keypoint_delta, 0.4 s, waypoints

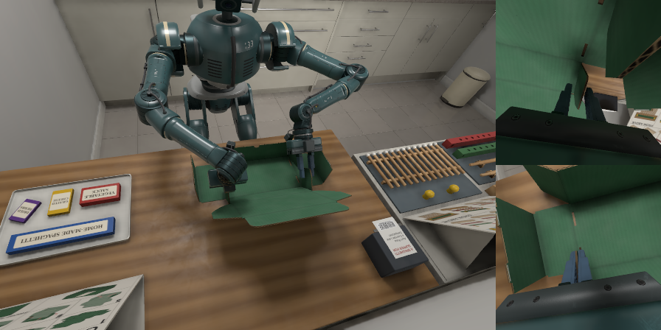R -11 664 457, -9 92 39, 97 -1 24, 2. L 270 641 501, 18 67 -72, 97 -1 24, 25. Base. Camera 712, 8 77 63, 99 -10 0

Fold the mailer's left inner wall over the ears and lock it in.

R495499520512512470503512468 L493454533554502514446502488 B500500500
